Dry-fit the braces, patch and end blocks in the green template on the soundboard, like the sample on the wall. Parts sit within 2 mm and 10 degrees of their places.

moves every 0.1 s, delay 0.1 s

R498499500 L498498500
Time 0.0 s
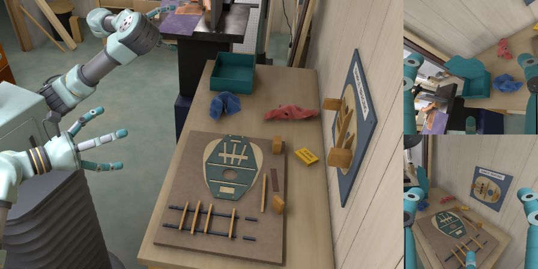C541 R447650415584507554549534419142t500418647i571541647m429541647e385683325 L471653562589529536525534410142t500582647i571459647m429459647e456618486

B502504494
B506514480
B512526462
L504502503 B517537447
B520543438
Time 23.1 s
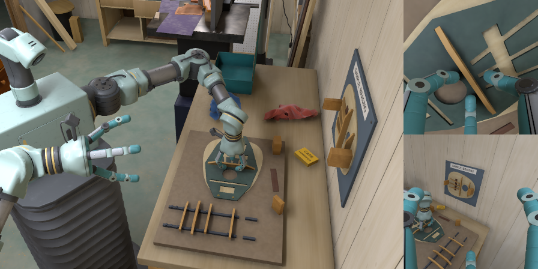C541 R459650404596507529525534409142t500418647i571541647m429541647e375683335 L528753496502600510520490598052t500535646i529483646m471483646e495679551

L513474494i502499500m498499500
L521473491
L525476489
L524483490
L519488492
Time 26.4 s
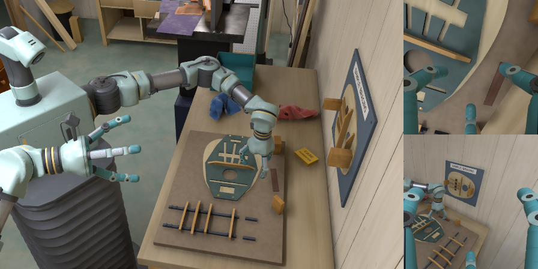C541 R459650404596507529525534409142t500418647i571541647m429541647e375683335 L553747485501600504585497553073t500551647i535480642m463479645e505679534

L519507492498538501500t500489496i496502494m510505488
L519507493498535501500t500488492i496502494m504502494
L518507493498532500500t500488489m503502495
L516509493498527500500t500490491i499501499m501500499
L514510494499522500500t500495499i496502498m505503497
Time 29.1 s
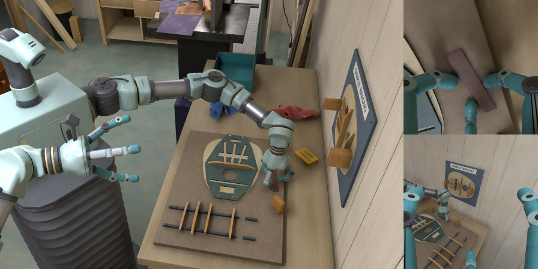C541 R459650404596507529525534409142t500418647i571541647m429541647e375683335 L565760480500600500600500494032t500524633i521488632m480488633e509683521

Lt500499499i498501498m502501498
Lt500498498m503502497
hold
Li497502499m503502499
Lt500497500
hold
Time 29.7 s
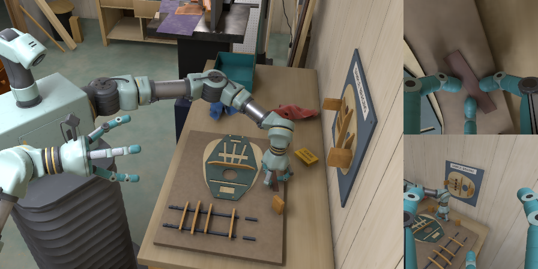C541 R459650404596507529525534409142t500418647i571541647m429541647e375683335 L565761480500600500600500494027t500522632i518488631m482489631e509683521

L498496500
L498492500
L495486503500498500500
L490479508500494500500t500496499i498503499m503503499
L483477513500487500500
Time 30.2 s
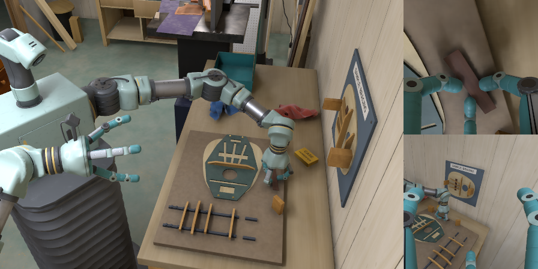C541 R459650404596507529525534409142t500418647i571541647m429541647e375683335 L564758481499600500600501496026t500522633i518489631m483489631e509682523

L477478517500480500500
L473482521500473500500
L471485523500467500500
L470489524500463500500
L469492524500460500500
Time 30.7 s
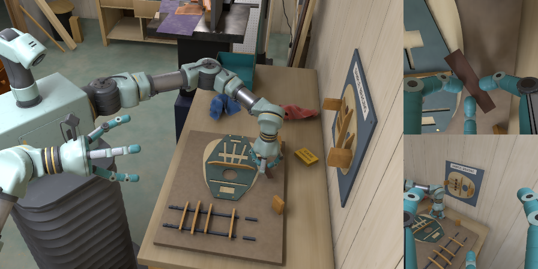C541 R459650404596507529525534409142t500418647i571541647m429541647e375683335 L554751489500600500595500532025t500522633i517489631m484490631e503679537

L469495524500459500500
L469496524500459500500
L469498524500459500500
L469500524500459500500
L469502524499461501500
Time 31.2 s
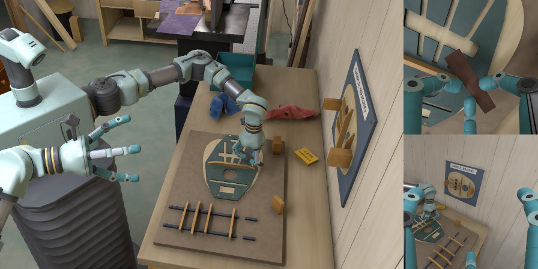C541 R459650404596507529525534409142t500418647i571541647m429541647e375683335 L541750500500600500558500581025t500522633i517489631m484490631e495678550

L471504523499464501500
L472507522500468501500
L474509520500473500500
L478511516500480500500
L484513512500488500500
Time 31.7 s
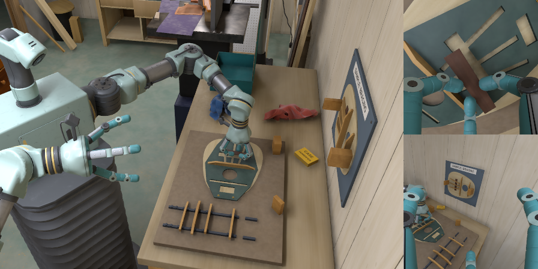C541 R459650404596507529525534409142t500418647i571541647m429541647e375683335 L532754508500600500524500597025t500522633i517489631m484490631e487677560

L491511506
L495507503
hold
hold
hold
